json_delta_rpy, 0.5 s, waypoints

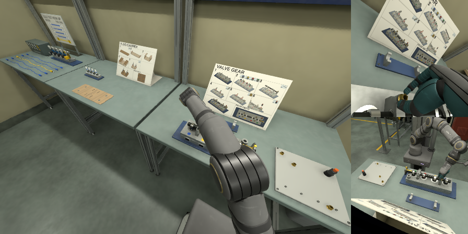R 483 300 108, -1 0 -100, 82 -58 -1, 7, tips 12 24 104, 13 50 105, 6 38 53. Base. Camera 10 200 596, 61 34 -71, 49 -87 0

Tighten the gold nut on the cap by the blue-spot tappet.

{"arm": {"position": {"x": -3.3, "y": 0.9, "z": -0.7}, "rotation": {"roll": 0.8, "pitch": 0.1, "yaw": 69.2}, "grip": 0.15, "thumb": {"thumb_x": 0.6, "thumb_y": -2.2, "thumb_z": -0.1}, "index": {"index_x": -0.9, "index_y": 6.1, "index_z": 0.0}, "middle": {"middle_x": 0.0, "middle_y": -1.0, "middle_z": 5.1}}}
